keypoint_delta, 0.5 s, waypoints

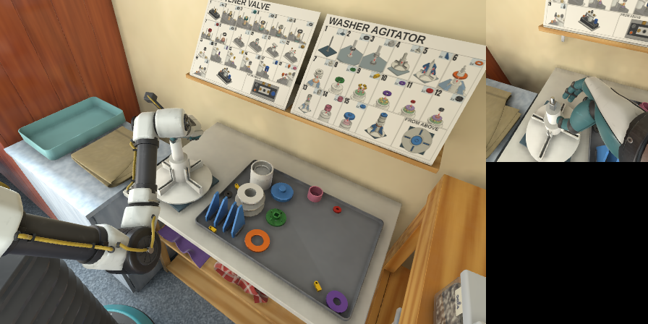R -191 561 718, -40 86 30, 59 -1 81, 41, tips 15 19 124, 24 74 125, 6 75 125, -10 40 66, -21 39 60. Base. Camera 820, 2 68 73, 100 -3 0

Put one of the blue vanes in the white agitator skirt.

R523508493545518460494518438t500511500i500490500m500489500r500500500l501500499 B500500500
